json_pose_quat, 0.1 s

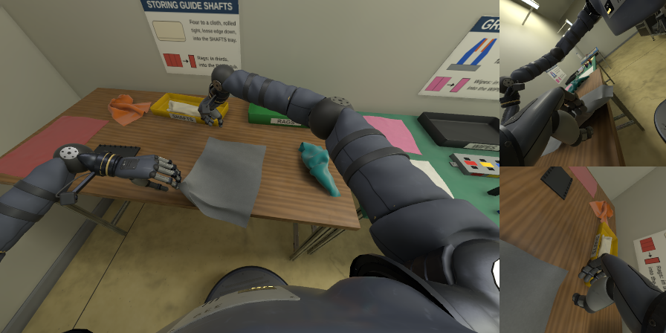R 693 6 936, 12 -21 -97, 59 80 -10, 31, tips 15 24 124, 21 70 125, 4 70 125, -13 71 122, -28 73 110. L 430 166 927, -5 -46 -89, 17 87 -46, 31, tips 15 -24 125, 21 -70 125, 4 -70 126, -13 -71 122, -27 -72 109. Base. Head -12 52. Camera 123 -16 1360, 60 -13 -79, -21 -98 0
{"right": {"position": [0.693, 0.006, 0.936], "rotation": [0.090, 0.304, 0.945, -0.080], "gripper": 0.031, "thumb": [0.015, 0.024, 0.124], "index": [0.021, 0.070, 0.125], "middle": [0.004, 0.070, 0.125], "ring": [-0.013, 0.071, 0.122], "little": [-0.028, 0.073, 0.110]}, "left": {"position": [0.430, 0.166, 0.927], "rotation": [0.002, -0.088, -0.967, 0.238], "gripper": 0.031, "thumb": [0.015, -0.024, 0.125], "index": [0.021, -0.070, 0.125], "middle": [0.004, -0.070, 0.126], "ring": [-0.013, -0.071, 0.122], "little": [-0.027, -0.072, 0.109]}, "base": [0.000, 0.000, 0.000], "head": [-0.209, 0.906]}

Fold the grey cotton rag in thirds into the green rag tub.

{"right": {"position": [0.677, -0.009, 0.946], "rotation": [0.079, 0.359, 0.927, -0.068], "gripper": 0.035, "thumb": [0.015, 0.022, 0.124], "index": [0.021, 0.072, 0.125], "middle": [0.004, 0.071, 0.125], "ring": [-0.013, 0.072, 0.122], "little": [-0.028, 0.074, 0.110]}, "left": {"position": [0.443, 0.159, 0.937], "rotation": [-0.002, -0.031, -0.978, 0.207], "gripper": 0.035, "thumb": [0.015, -0.022, 0.125], "index": [0.021, -0.072, 0.125], "middle": [0.004, -0.071, 0.126], "ring": [-0.013, -0.072, 0.122], "little": [-0.028, -0.074, 0.109]}, "head": [-0.207, 0.904]}
